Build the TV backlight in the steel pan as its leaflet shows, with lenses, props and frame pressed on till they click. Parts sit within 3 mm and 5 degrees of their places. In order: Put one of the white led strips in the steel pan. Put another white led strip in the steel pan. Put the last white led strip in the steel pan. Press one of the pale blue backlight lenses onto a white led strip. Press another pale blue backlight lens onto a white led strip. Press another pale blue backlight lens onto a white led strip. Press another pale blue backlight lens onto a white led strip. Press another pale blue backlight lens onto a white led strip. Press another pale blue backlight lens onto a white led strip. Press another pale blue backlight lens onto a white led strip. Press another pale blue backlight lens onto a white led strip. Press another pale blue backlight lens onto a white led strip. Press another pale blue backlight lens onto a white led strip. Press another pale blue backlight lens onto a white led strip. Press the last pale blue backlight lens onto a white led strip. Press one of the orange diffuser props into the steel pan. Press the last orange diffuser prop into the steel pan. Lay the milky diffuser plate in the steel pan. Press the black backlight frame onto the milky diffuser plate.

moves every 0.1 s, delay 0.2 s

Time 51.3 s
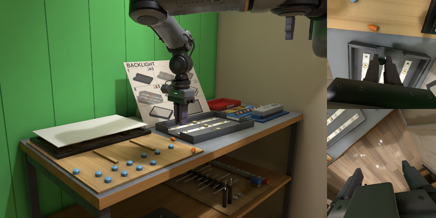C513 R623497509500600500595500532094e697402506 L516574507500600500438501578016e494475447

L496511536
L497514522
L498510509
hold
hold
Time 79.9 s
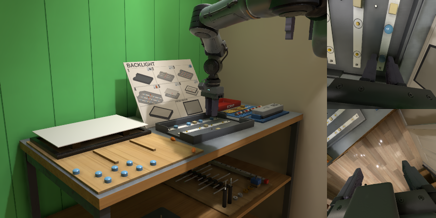C513 R623497509500600500595500532094e697401507 L553577556500600500438500578024e531480492

L477496451
L477499451
L476500451
L476501450
L477500450
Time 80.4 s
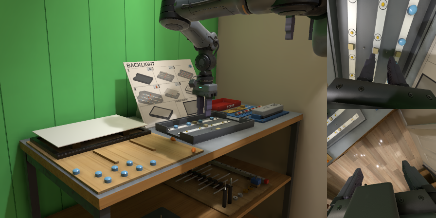C513 R623497509500600500595500532094e697401507 L540573530500600501437500578030e506477470

L477500450
L476501450e478494452
L476501451
L477500451
L477500450
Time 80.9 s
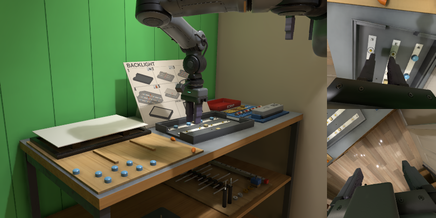C513 R623497509500600500595500532094e697401507 L526573502500600501438500578030e493475444

L476501450
L476501451
L477500450
L477500450
L476500451
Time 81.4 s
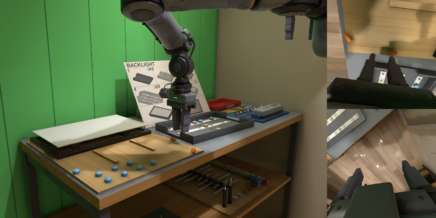C513 R623497509500600500595500532094e697401507 L513573474500600500438500578030e489474412

L476500451
L476500451
L476501451e523498448
L477503453
L483508463
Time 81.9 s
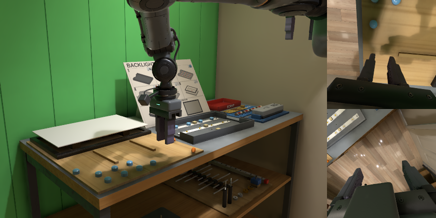C513 R623497509500600500595500532094e697401507 L499573447500600500438500578030e498472381

L489511475
L494507489
hold
L500500500
L500500500
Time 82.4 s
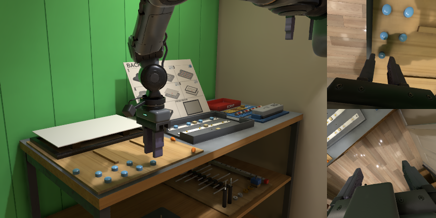C513 R623497509500600500595500532094e697401507 L494577435500600500438500578030e503471372

L500501500
L500507500
L500514500
L500516500
L500515501
L500509500
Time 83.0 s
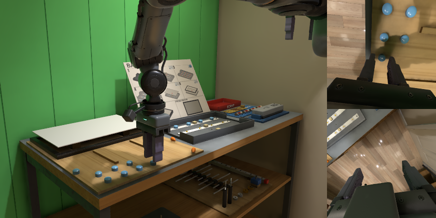C513 R623497509500600500595500532094e697401507 L494582435500600500438500578030e501472374

L500503500
L500500500
L500500500500500500470
hold
hold
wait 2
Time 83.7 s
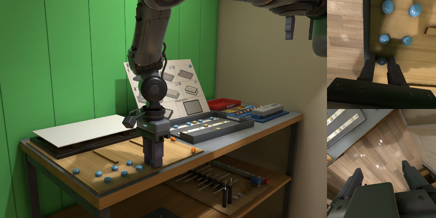C513 R623497509500600500595500532094e697401507 L494584435500600500438500578030e501472376

hold
hold
hold
L500498501
L500488502
L502479506
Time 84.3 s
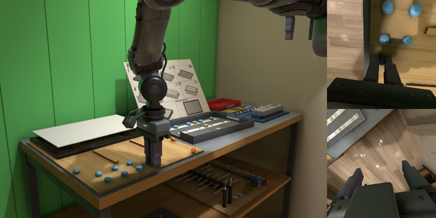C513 R623497509500600500595500532094e697401507 L494584435500600500438500578017e501472376

L508477521
L514480537
L516487546
L517495548
L518499549
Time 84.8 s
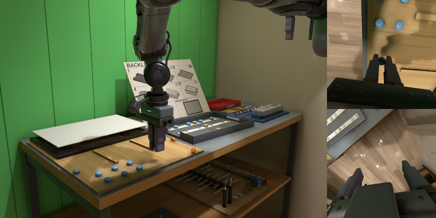C513 R623497509500600500595500532094e697401507 L498574447500600500438500578017e496472384

L518500549
L518500549
L518500549e492501555
L518500549
L518500549
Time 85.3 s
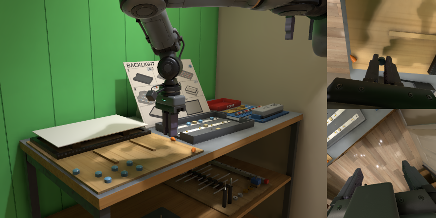C513 R623497509500600500595500532094e697401507 L508574474500600500438500578017e489474414

L519501548
L518500549
L517502548e511502550
L517505546e514500549
L513510534e512504534
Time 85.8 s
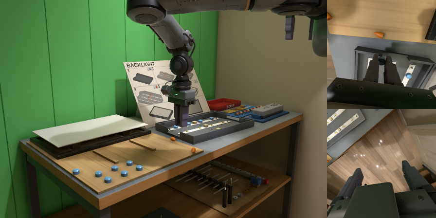C513 R623497509500600500595500532094e697401507 L519574501500600500438501578017e492475443

L507514520e509508521
L503510508
hold
hold
hold
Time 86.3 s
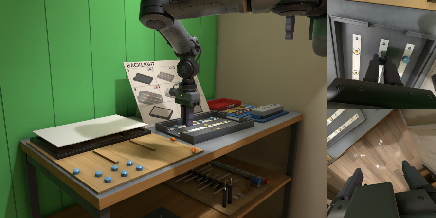C513 R623497509500600500595500532094e697401507 L524579514500600500438500578017e497477454

L499506500
L499512499
L500513499
L500510500
L500507500
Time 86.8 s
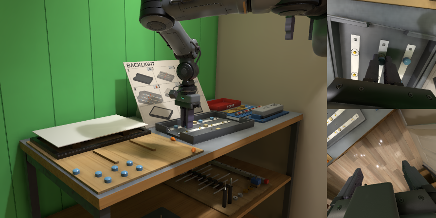C513 R623497509500600500595500532094e697401507 L524582514500600500438500578017e497479455

L500504500
hold
hold
L500505500
L500510500
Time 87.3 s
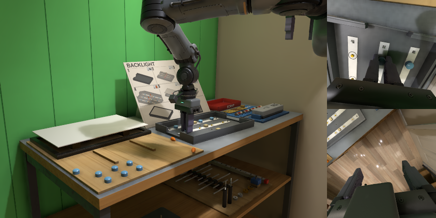C513 R623497509500600500595500532094e697401507 L524585514500600500438500578017e497480455

L500510500
hold
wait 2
L500505500
L500501500501499501510
L500500500500500501507
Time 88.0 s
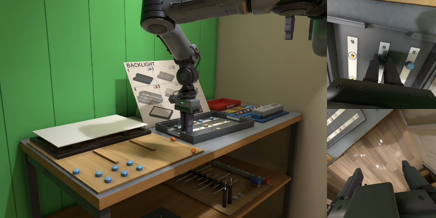C513 R623497509500600500595500532094e697401507 L524585514501600500438501578017e498481455

L500500500500500500500
hold
hold
hold
L500498500
